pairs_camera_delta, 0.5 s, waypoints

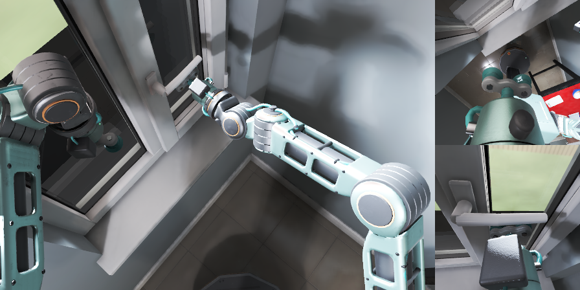R -86 -166 837, -72 -60 35, 62 -78 -5, 40. L -205 0 609, 1 36 93, 100 -8 2, 40. Camera 2071, -1 -36 -93

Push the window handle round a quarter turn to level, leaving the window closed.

R: position x=+58 y=+50 z=-23 rotation rx=-0.4 ry=+0.7 rz=-0.5 | L: position x=-1 y=-1 z=+2 rotation rx=-0.1 ry=+0.0 rz=+0.0
